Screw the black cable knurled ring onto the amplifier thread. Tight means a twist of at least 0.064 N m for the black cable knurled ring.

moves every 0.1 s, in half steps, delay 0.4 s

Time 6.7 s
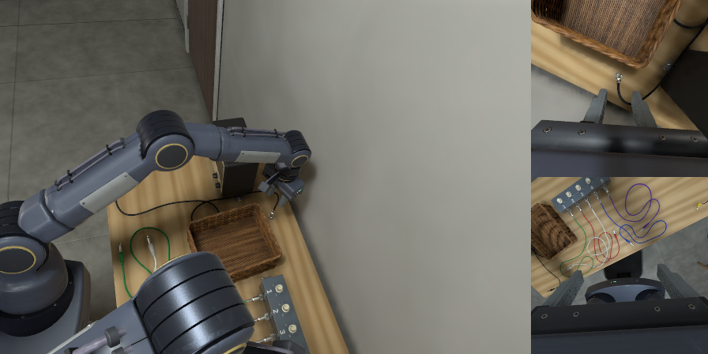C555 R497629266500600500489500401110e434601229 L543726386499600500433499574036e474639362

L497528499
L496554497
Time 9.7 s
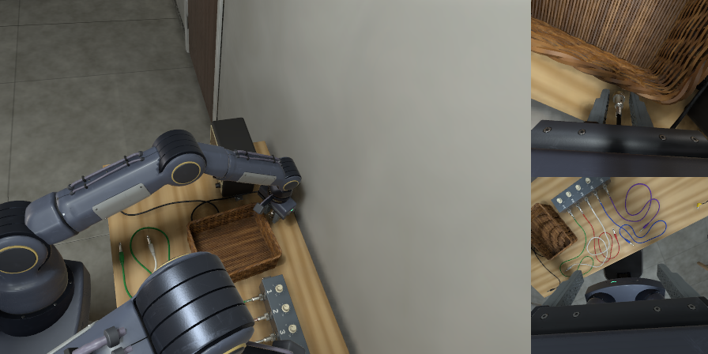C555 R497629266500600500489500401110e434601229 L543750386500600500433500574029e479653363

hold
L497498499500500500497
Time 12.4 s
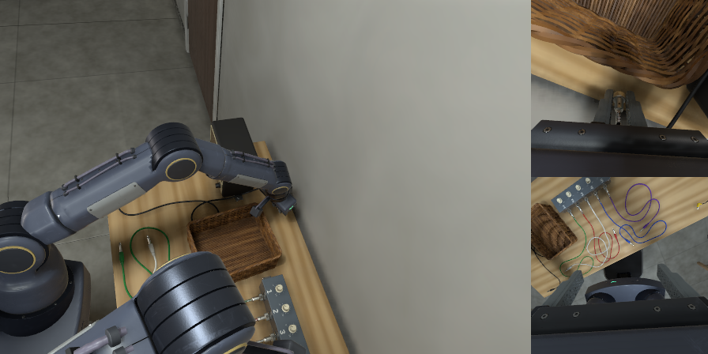C555 R497629266500600500489500401110e434601229 L548745393520596519433500574018e477644360

L434424483487450505500
L423444480485446506500
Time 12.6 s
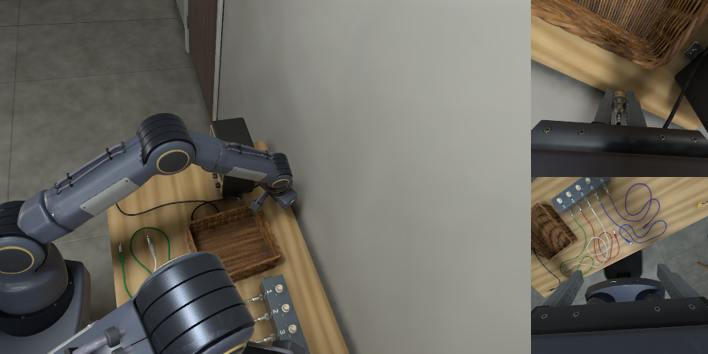C555 R497629266500600500489500401110e434601229 L547738392520596519431500573018e474637359

L418462474484446504500
L414474472484446504500
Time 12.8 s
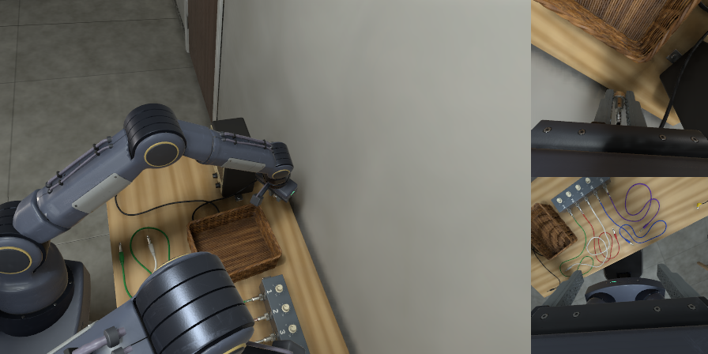C555 R497629266500600500489500401110e434601229 L542724390516597518422501563018e470629357

L412478473483444502500
L414480472483446502500
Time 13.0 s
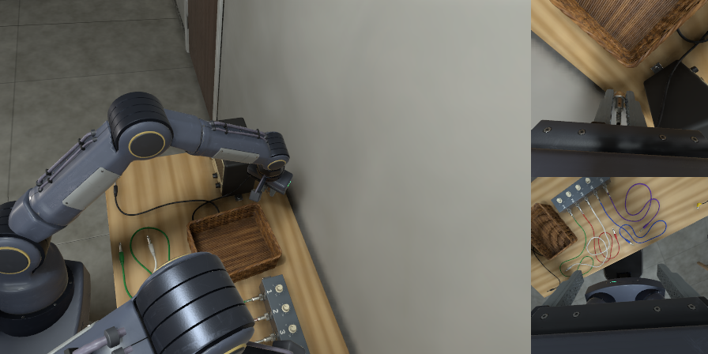C555 R497629266500600500489500401110e434601229 L534717389511598516411502546018e465622356

L413478474481446503500
L418480483480448502500
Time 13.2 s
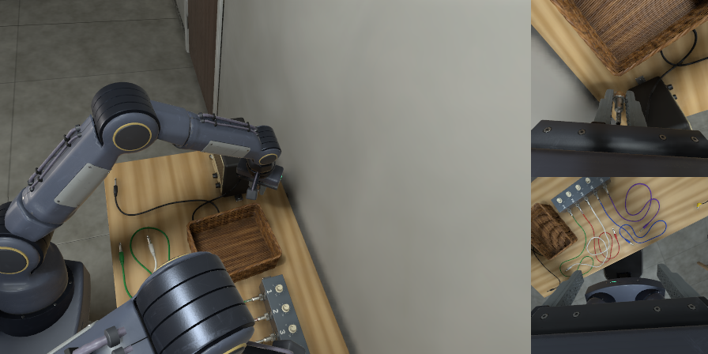C555 R497629266500600500489500401110e435601229 L525714386507599512404503527018e460617355

L419482498478448498500
L427484521476452493500
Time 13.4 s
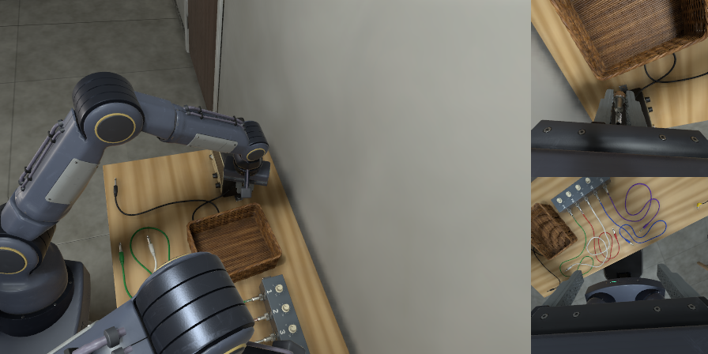C555 R497629266500600500489500401110e435601229 L516712384504600507400504506018e454612354

L435486540474454487500
L437488555473454483500
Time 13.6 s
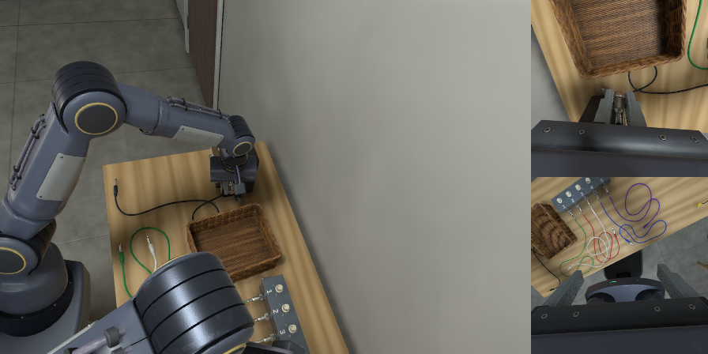C555 R497629266500600500489500401110e435601229 L507710381502600500401502486018e448608354

L439488563472454481500
L441488566473454480500
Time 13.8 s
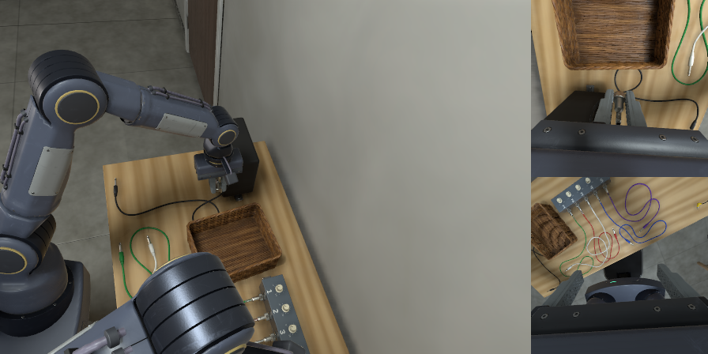C555 R497629266500600500489500401110e435601229 L500708381504600495404502472018e441604355

L442488566473456480500
L442490566473456480500
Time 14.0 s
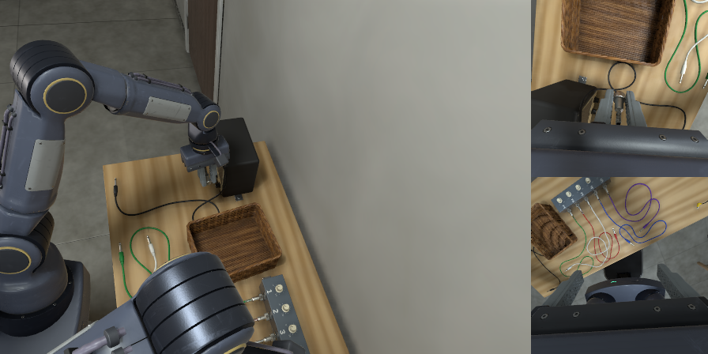C555 R497629266500600500489500401110e435601229 L492707387512598484413503451018e435603358

L447496565475456479500
L457508562476456477500
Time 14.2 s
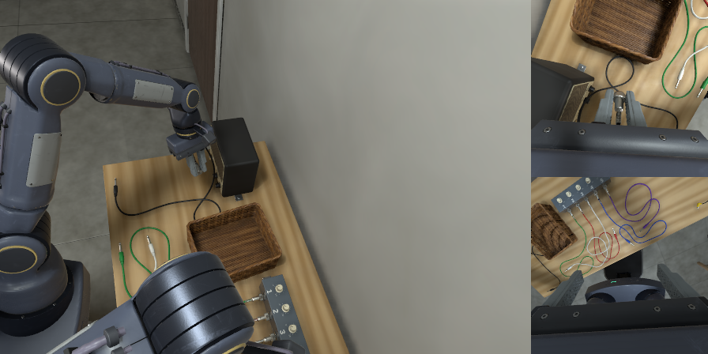C555 R497629266500600500489500401110e435601229 L486706395522595476423502436018e431603361

L469518560478456473500
L477532558482454471500
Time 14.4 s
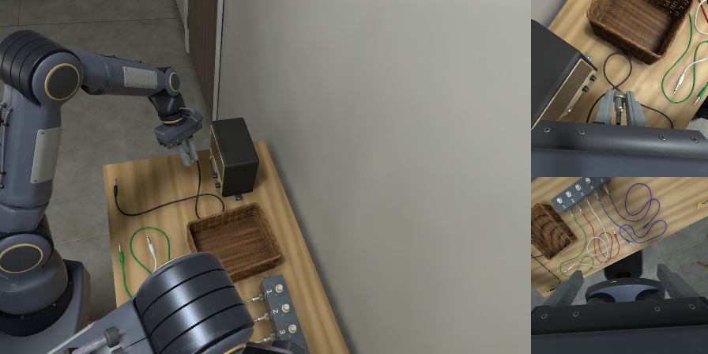C555 R497629266500600500489500401110e435601229 L480705402533590472435500424018e429604364

L482540555484454470500
L487542551486456469500
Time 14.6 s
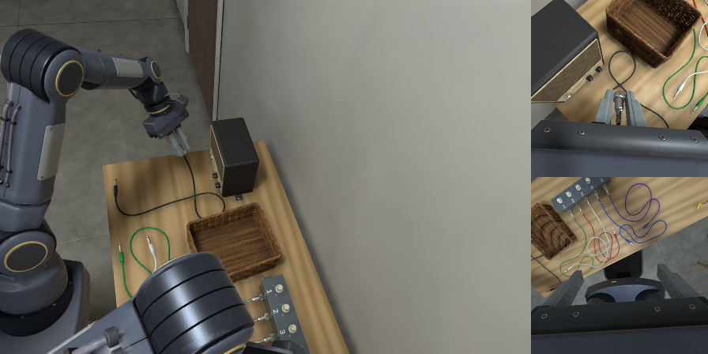C555 R497629266500600500489500401110e435601229 L474705409545584470448497415018e428606368

L489544551485456467500
L495552549486454466500
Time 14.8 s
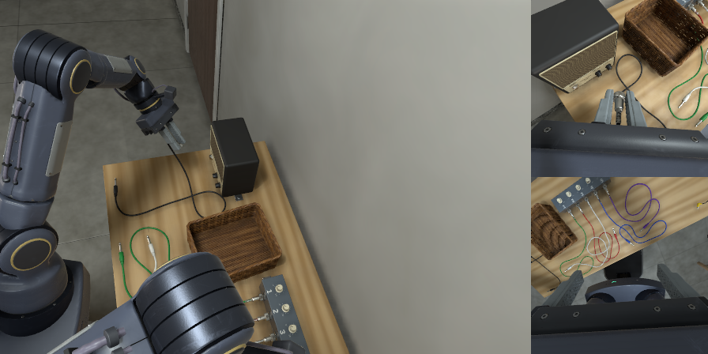C555 R497629266500600500489500401110e435601229 L472707416558576472463494407018e429609373

L503558539489456467500
L516570525490456469500
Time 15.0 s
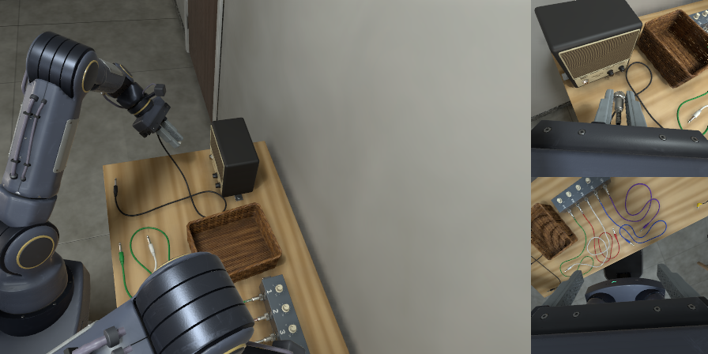C555 R497629266500600500489500401110e435601229 L470711421568570477474492404018e430614379

L527580517492458468500
L539572508495466473500
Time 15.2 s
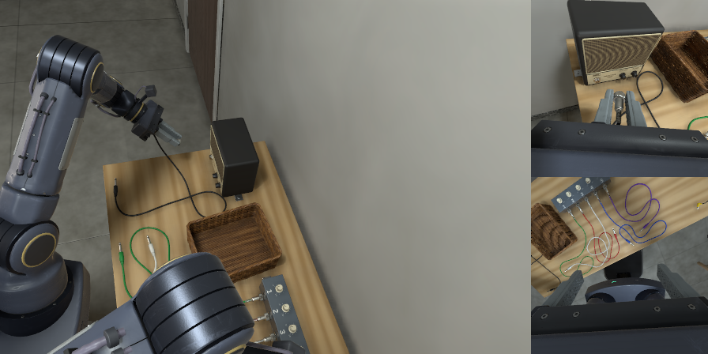C555 R497629266500600500489500401110e435601229 L469718428581557487493487401018e429621386

L546562500495472478500
L556546494498482483500
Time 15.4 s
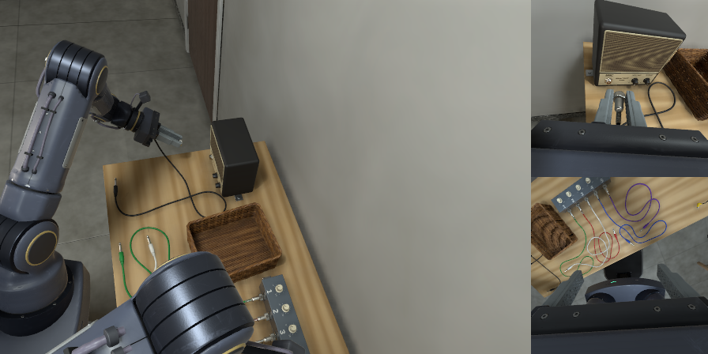C555 R497629266500600500489500401110e435601229 L470725432589546499508483402018e429628392

L557532492500492491500
L539516492500498496500
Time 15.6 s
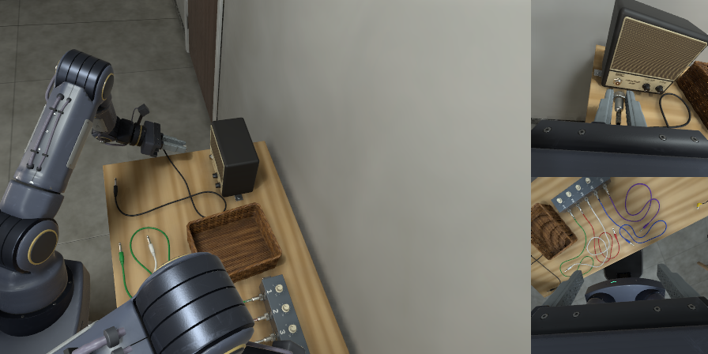C555 R497629266500600500489500401110e435601229 L474734434592536512520479404018e429637398

hold
hold
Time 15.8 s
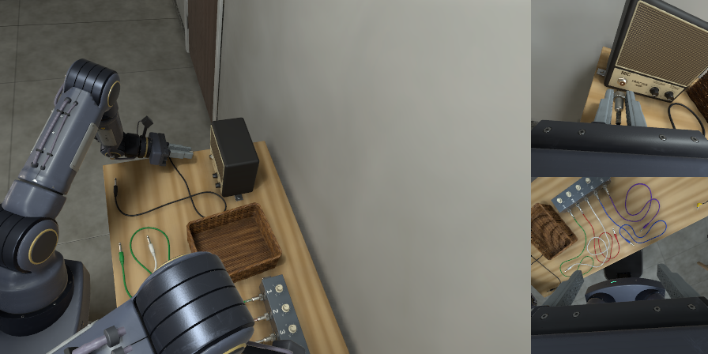C555 R497629266500600500489500401110e435601229 L479740434593530520528475407018e430645402

hold
L513498502
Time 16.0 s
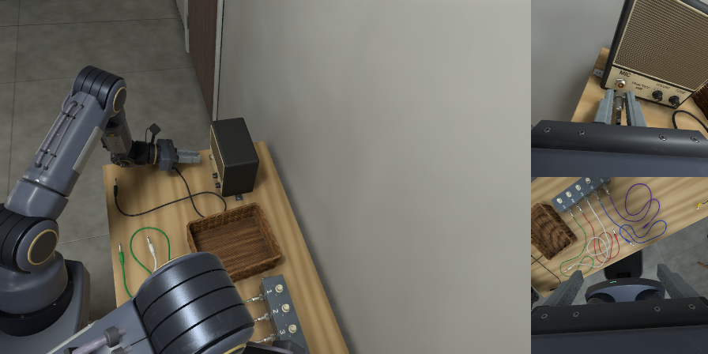C555 R497629266500600500489500401110e435601229 L484743434594527522529474408018e432650403

L526498506
L524498507
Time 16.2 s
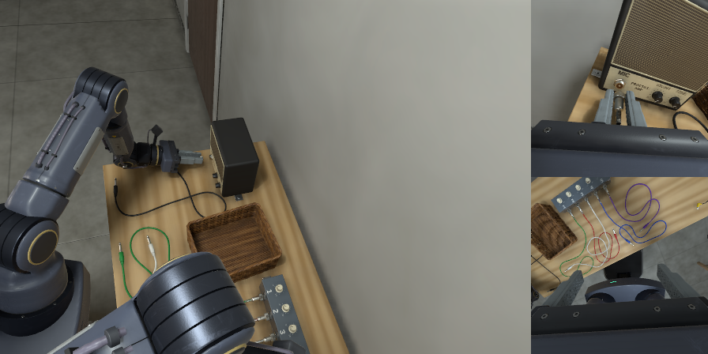C555 R497629266500600500489500401110e435601229 L486743433594527522529474408018e433651403

L514496504
L510496501
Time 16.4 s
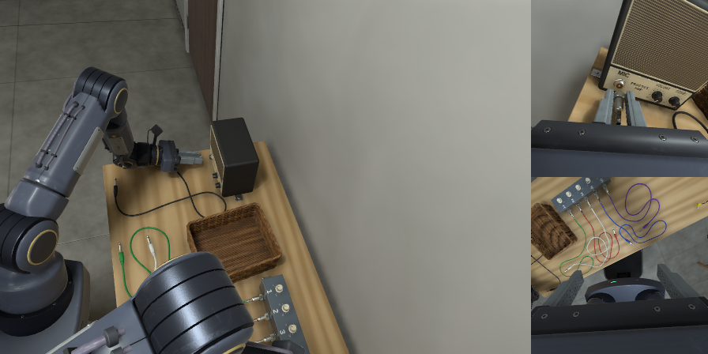C555 R497629266500600500489500401110e435601229 L486743433594527522529474408018e433651403

L510496501503500501500
L506496499516500505500
